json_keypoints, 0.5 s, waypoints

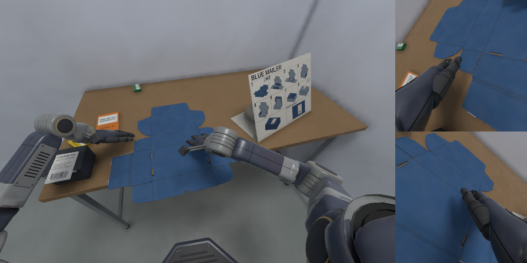R 450 -75 823, -7 5 -100, 99 13 -6, 28, tips 56 104 74, 27 144 96, 5 150 106, -18 145 97, -40 121 88. L 511 268 835, -19 3 -98, -84 51 18, 30, tips 56 -104 75, 27 -144 97, 4 -154 102, -18 -145 97, -39 -121 88. Base. Head -8 48. Camera 112 -11 1358, 66 -10 -74, -14 -99 0
{"right": {"points": [458.0, -80.3, 942.5, 426.3, -77.6, 824.4, 473.7, -71.6, 821.5], "thumb": [55.7, 104.0, 74.2], "index": [26.7, 143.6, 96.5], "middle": [4.7, 150.1, 106.4], "ring": [-17.5, 144.8, 97.0], "little": [-39.6, 120.6, 88.2]}, "left": {"points": [533.0, 263.9, 952.8, 489.5, 280.6, 839.4, 531.7, 255.3, 830.6], "thumb": [55.8, -103.7, 74.7], "index": [26.6, -143.7, 96.5], "middle": [4.1, -153.6, 102.1], "ring": [-17.9, -144.7, 97.1], "little": [-39.2, -120.6, 88.2]}, "base": [0.0, 0.0, 0.000], "head": [-0.144, 0.832]}

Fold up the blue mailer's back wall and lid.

{"right": {"points": [389.6, 0.5, 891.5, 407.3, 11.1, 770.8, 449.6, 28.1, 788.4], "thumb": [56.0, 104.4, 74.4], "index": [26.6, 144.2, 96.0], "middle": [4.7, 153.1, 102.4], "ring": [-17.6, 144.9, 96.9], "little": [-40.3, 123.0, 85.0]}, "left": {"points": [598.9, 316.6, 923.3, 591.4, 323.3, 801.2, 619.5, 283.8, 807.1], "thumb": [55.9, -104.1, 75.0], "middle": [4.1, -153.6, 102.2], "ring": [-17.5, -144.4, 98.0], "little": [-40.3, -123.0, 84.9]}, "head": [-0.142, 0.832]}
